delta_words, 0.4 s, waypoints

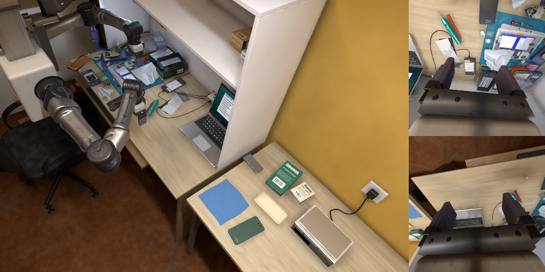R -215 1043 927, 0 100 0, -64 0 76, 94. L -270 1013 1317, 0 100 0, -58 0 82, 83. Base. Camera 1316, 8 78 62, 99 -10 0

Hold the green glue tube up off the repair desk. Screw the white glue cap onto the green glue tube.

R left 26 down 44 away 66 ccw 11 close 38 L left 62 down 50 away 31 cw 24 close 21 B500500500
